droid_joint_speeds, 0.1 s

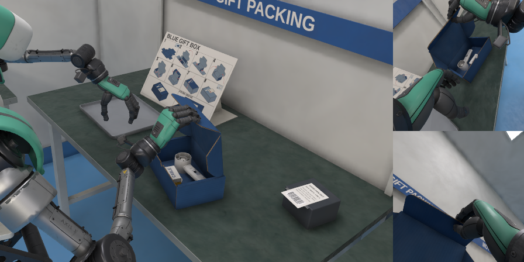R joints 41 30 -62 106 -79 -59 102, 582 -38 259, 99 6 -9, 9 2 100, 0, tips 15 41 124, 20 55 125, 4 53 126, -13 53 122, -28 55 109. L joints 57 71 -48 126 73 -65 16, 455 194 170, 0 0 -100, -82 57 0, 64, tips 15 -8 124, 21 -86 126, 4 -87 125, -13 -87 122, -28 -89 109. Torso joints 250. Base. Camera 12 -933 817, 48 73 -49, 85 -52 6

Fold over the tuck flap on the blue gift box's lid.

[-0.03, -0.11, -0.25, -0.60, -0.80, -0.37, 0.76, 1.00, 0.000, 0.000, 0.000, 0.000, 0.000, 0.000, 0.000, 0.000, 0.000, 0.000, 0.000, 0.000, 0.000, 0.000, 0.000, 0.00, 0.00, 0.00, 0.01, 0.00, 0.00, 0.00, 0.33, 0.000, 0.000, 0.000, 0.000, 0.000, 0.000, 0.000, 0.000, 0.000, 0.000, 0.000, 0.000, 0.000, 0.000, 0.000, 0.000, 0.000, 0.000, 0.00]
